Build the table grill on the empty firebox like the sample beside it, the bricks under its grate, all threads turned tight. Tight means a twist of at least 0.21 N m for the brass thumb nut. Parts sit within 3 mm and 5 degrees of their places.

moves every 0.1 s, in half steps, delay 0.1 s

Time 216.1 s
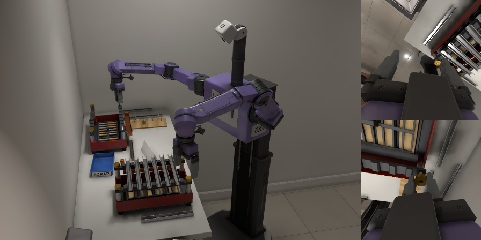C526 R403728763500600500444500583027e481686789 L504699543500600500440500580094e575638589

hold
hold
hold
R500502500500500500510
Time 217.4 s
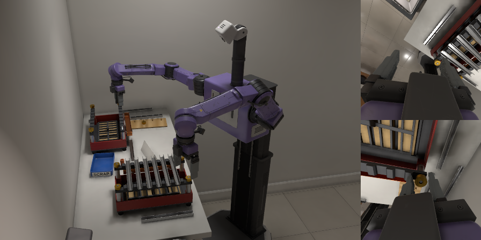C526 R403731763500600500444500583035e482686789 L504699543500600500440500580094e575638589

R502498502500454500500
R500500502500414500500
R500500500500386500500
R500500500500378500500
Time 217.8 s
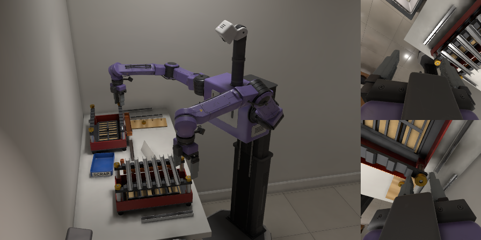C526 R403731763500600500419500559039e482686790 L504699543500600500440500580094e575638589

R500500500500376500500
R500498500500376500500
R500498500500376500500
R500500500500376500500
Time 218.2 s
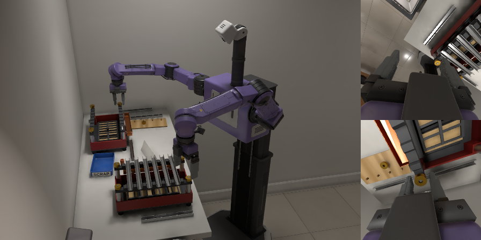C526 R403731763500600500401500485039e482687789 L504699543500600500440500580094e575638589

R500500500500376500500
R500500500500376500500
R500500500500376500500
R500500500500384500500
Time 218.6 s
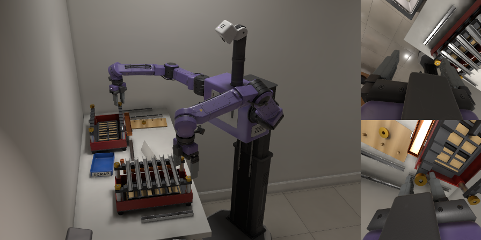C526 R403731763500600500440500420039e482687789 L504699543500600500440500580094e575638589

R500500500500420502500
hold
R502500500500490500500
hold
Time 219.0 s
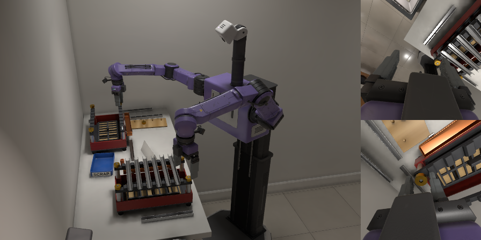C526 R403731763500600500481500402039e482687789 L504699543500600500440500580094e575638589

hold
hold
R500498500500502500461
hold
hold
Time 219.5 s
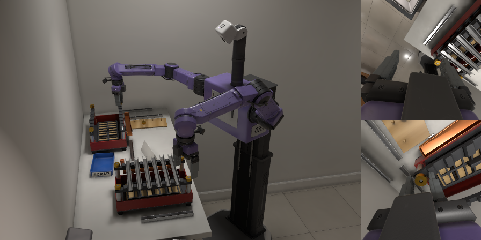C526 R403731763500600500482500402027e482687789 L504699543500600500440500580094e575638589

hold
R502498500500502500500
R502498500500514500500
R502498500500536500500
R502498500500574500500
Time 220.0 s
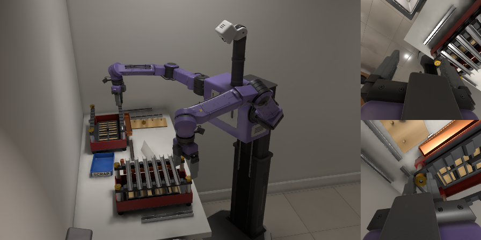C526 R403731763500600500476500403027e482687789 L504699543500600500440500580094e575638589

R500498500500610500500
R500498498500632500500
R500498498500640500500
R500498498500640500500
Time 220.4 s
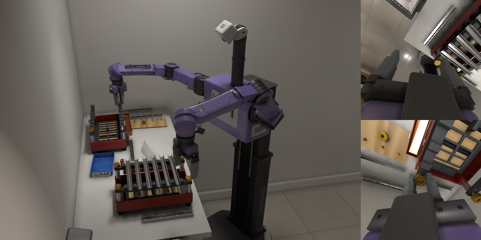C526 R403731763500600500421500439027e482687789 L504699543500600500440500580094e575638589

R500498498500640500500
R500498498500640500500
R500498498500642500500
R500498498500642500500
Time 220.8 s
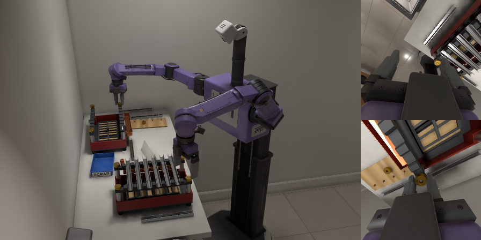C526 R403731763500600500403500523027e482687789 L504699544500600500440500580094e575638589

R500498498500642500500
R500498498500640500500
R500498498500640500500
R498498498500640500500
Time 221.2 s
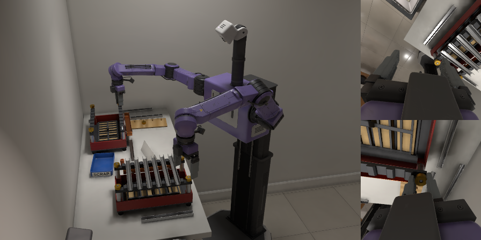C526 R403731763500600500456500590027e482687790 L504699544500600500440500580094e575638589

R498498498500642500500
R498498498500642500500
R498498500500640500500
R498498500500640500500
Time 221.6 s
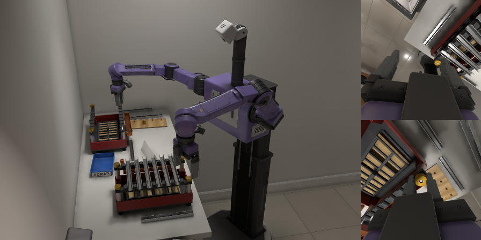C526 R403731763500600500542500591027e482687789 L504699543500600500440500580094e575638589

R498498500500640502500
R498498500500642502500
R498498500500634500500
R498498500500592500500
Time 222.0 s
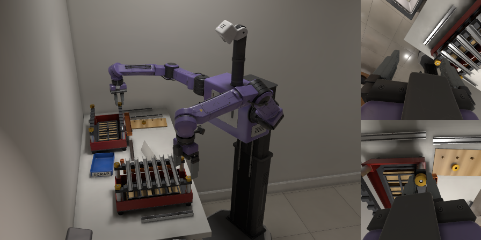C526 R403731763500600500597500525026e482687789 L504699543500600500440500580094e575638589

hold
hold
R500498500500502500500
hold
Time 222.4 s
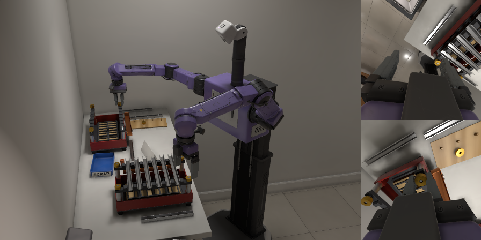C526 R403731763500600500600500496026e482687789 L504699543500600500440500580094e575638589

hold
R500498500500484500510
R500498500500464500508
R500498500500426500500
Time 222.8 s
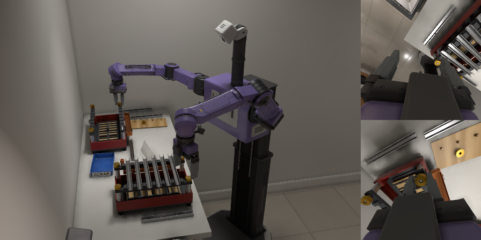C526 R403731763500600500600500500037e482687789 L504699543500600500440500580094e575638589

R500500500500396500500
R500500500500376500500
R500500500500370500500
R500500500500368500500
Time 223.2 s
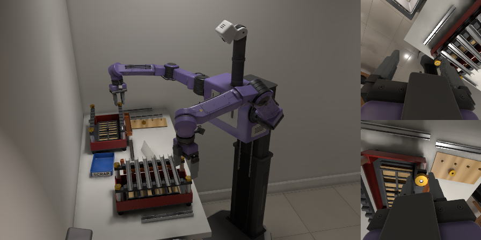C526 R403731763500600500580500560034e482687789 L504699543500600500440500580094e575638589

R500500500500368500500
R500498500500368500500
R500498500500368500500
R502500500500368500500
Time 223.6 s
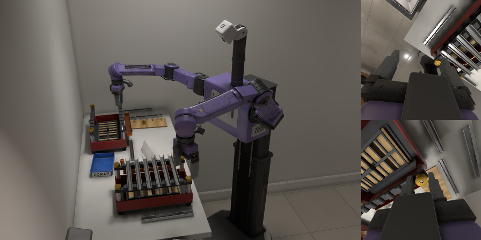C526 R403731763500600500509500600034e482687789 L504699543500600500440500580094e575638589

R502500500500368500500
R500500500500368500500
R500500500500368500500
R500498500500368500500
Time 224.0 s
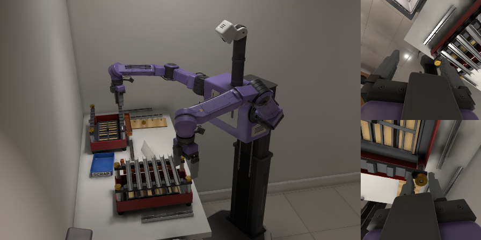C526 R403731763500600500433500574034e482688789 L504699543500600500440500580094e575638589

R500498500500368500500
R500500500500368500500
R500500500500368500500
R500500500500368500500
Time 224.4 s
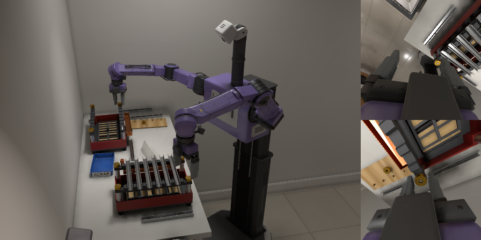C526 R403731763500600500400500500034e482688789 L504699543500600500440500580094e575638589

R500498500500368500500
R500498500498368500500
R502500500498368500500
R502500500500368500500
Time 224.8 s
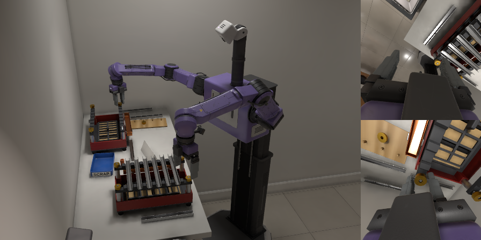C526 R403731763500600500433500426034e482688789 L504699543500600500440500580094e575638589

R500500500500376500500
R500500500500414500500
hold
hold
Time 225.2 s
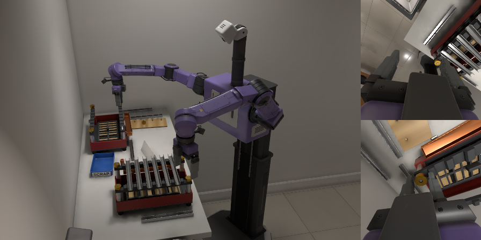C526 R403731763500600500494500400034e482688789 L504699543500600500440500580094e575638589

hold
R500500500500516500466
R500500500500536500500
R500500500500572500500
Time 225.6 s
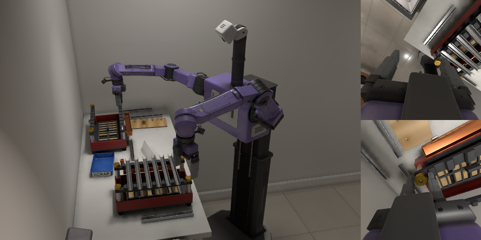C526 R403731763500600500490500400027e482688789 L504699543500600500440500580094e575638589

R500500500500604500500
R500500500500626500500
R500500500500632500500
R500500500500632500500
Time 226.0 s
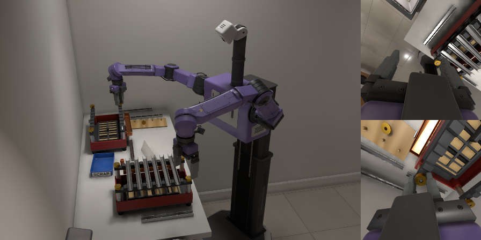C526 R403731763500600500432500426027e482688789 L504699543500600500440500580094e575638589

R500500498500632500500
R500500498500632500500
R500500498500632500500
R500500498500632500500
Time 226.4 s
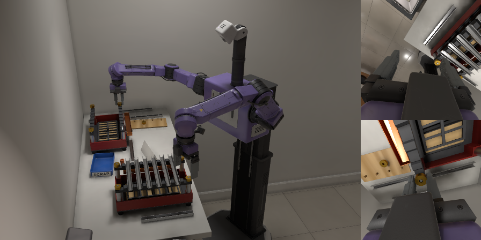C526 R403731763500600500400500500027e482688789 L504699544500600500440500580094e575638589

R500500498500632500500
R500500498500632500500
R500500498500632500500
R500500498500632500500
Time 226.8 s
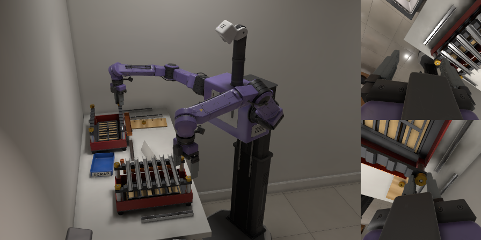C526 R403731763500600500433500574027e482688789 L504699544500600500440500580094e575638589

R500500498500632500500
R500500498500632500500
R498500500500632500500
R498500500500632500500
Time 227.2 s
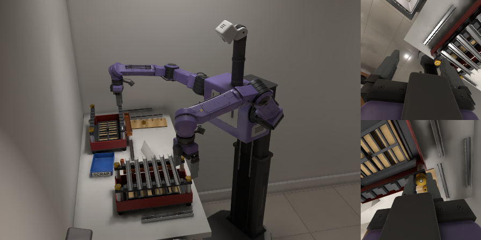C526 R403731763500600500510500600027e482688789 L504699544500600500440500580094e575638589

R498500500500632500500
R498500500500632500500
R498500500500632500500
R498500500500632500500
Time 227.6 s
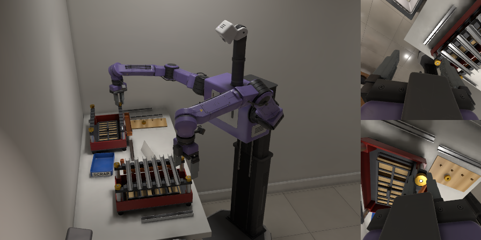C526 R403731763500600500580500560027e482688789 L504699543500600500440500580094e575638589

R500500500500624500500
R500500500500586500500
hold
hold
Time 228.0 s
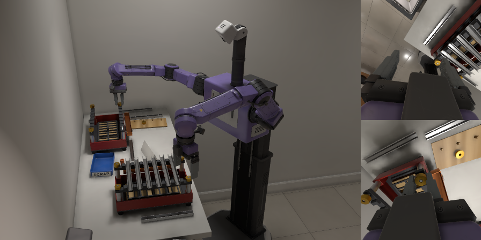C526 R403731763500600500600500497027e482688789 L504699543500600500440500580094e575638589

hold
R500498500500484500510
R500498500500464500507
R500498500500428500500
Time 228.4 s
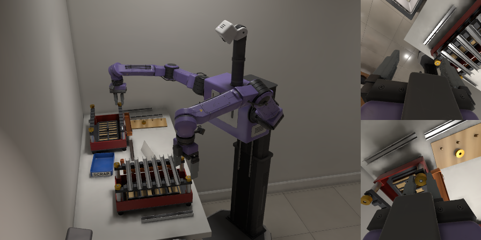C526 R403731763500600500600500501027e482688789 L504699543500600500440500580094e575638589

R500498500500396500500
R500498500500376500500
R500500500500370500500
R500500500500368500500
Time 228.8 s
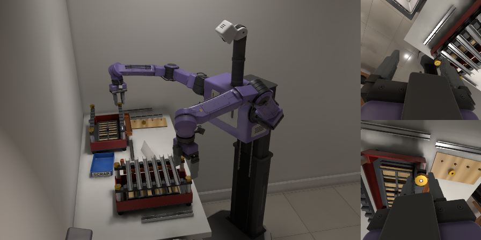C526 R403731763500600500580500560034e482688789 L504699543500600500440500580094e575638589

R500500500500368500500
R500500500500368500500
R500500500500368500500
R500500500500368500500
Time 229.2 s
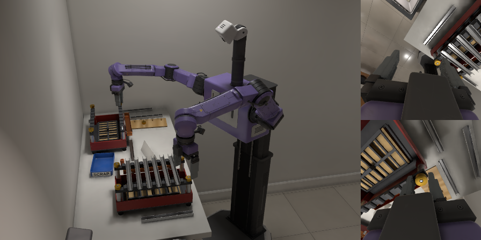C526 R403731763500600500509500600034e482688789 L504699543500600500440500580094e575638589

R500500500500368500500
R500498500500368500500
R500498500500368500500
R502500500500368500500
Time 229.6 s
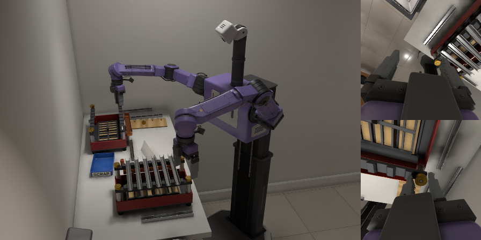C526 R403731763500600500433500574034e482689789 L504699543500600500440500580094e575638589

R502500500500368500500
R500500500500368500500
R500500500500368500500
R500500500500368500500
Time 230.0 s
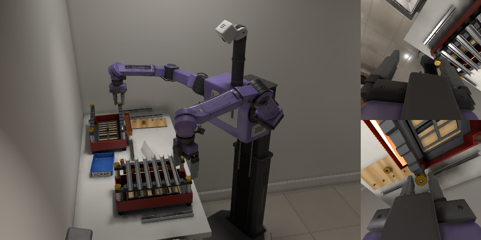C526 R403731763500600500400500500034e482689789 L504699543500600500440500580094e575638589

R500498500500368500500
R500498500500368502500
R500498500500368500500
R500500500500370500500
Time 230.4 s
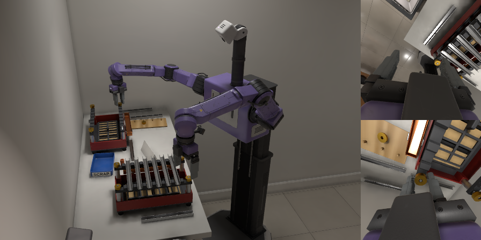C526 R403731763500600500433500426034e482689789 L504699543500600500440500580094e575638589

R500500500500376500500
R500500500498414500500
hold
R502500500500490500500
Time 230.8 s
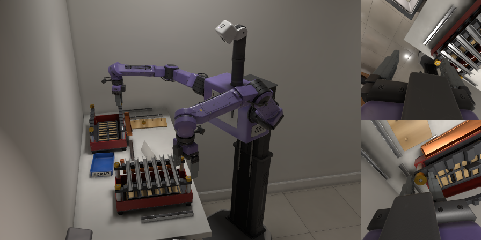C526 R403731763500600500494500400034e482689789 L504699543500600500440500580094e575638589

hold
hold
hold
hold
R500500500500516500466
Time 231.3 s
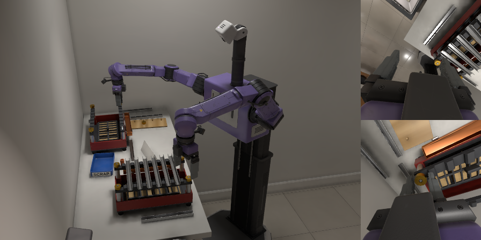C526 R403731763500600500495500400034e482689789 L504699543500600500440500580094e575638589

R500500500500536500500
R500500500500572500500
R500500500500604500500
R500500500500624500500
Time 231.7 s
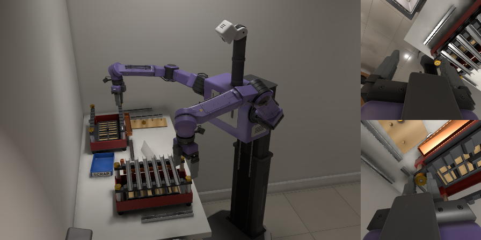C526 R403731763500600500467500406027e482689789 L504699544500600500440500580094e575638589

R500500500500632500500
R500500500500632500500
R500500500500632500500
R500500498500632500500
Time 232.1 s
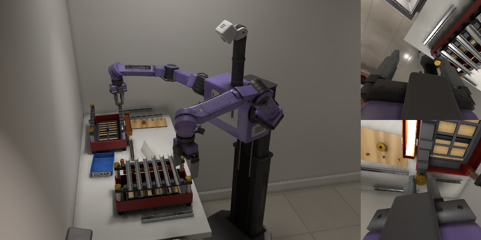C526 R403731763500600500408500460027e482689789 L504699543500600500440500580094e575638589

R500500498500632500500
R500500498500632500500
R500500498500632500500
R500500498500632500500
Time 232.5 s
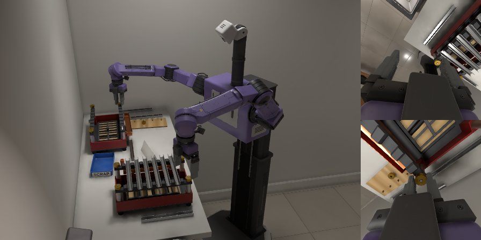C526 R403731763500600500409500541027e482689789 L504699544500600500440500580094e575638589

R500500500500632500500
R500500500500632500500
R500500500500632500500
R500500500500632500500
